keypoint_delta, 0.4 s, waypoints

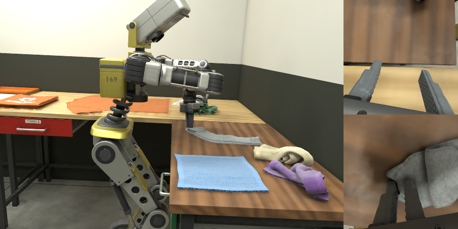R 108 370 1360, 6 99 -10, 54 -12 -84, 12. L 177 265 1565, -8 88 -46, -98 0 19, 55. Base. Camera 1184, 1 22 97, 100 -5 0

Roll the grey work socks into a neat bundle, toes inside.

R499503502515498477508495488 L500500500 B500500500
